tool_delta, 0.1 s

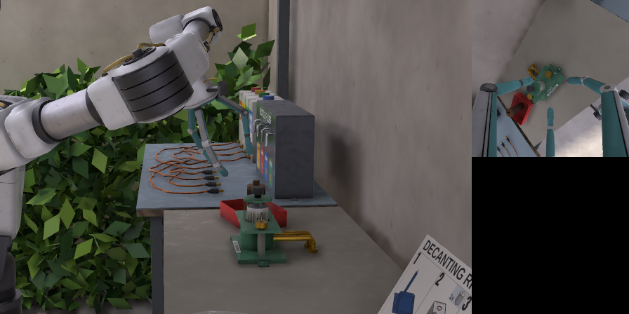R -15 287 1515, 39 90 20, -87 43 -23, 85, tips 0 -49 200, 42 24 200, -42 25 200. Camera 1377, 0 18 98, 100 0 0

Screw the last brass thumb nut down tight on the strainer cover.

R501504496501500500500t500500500i500500500m499500500
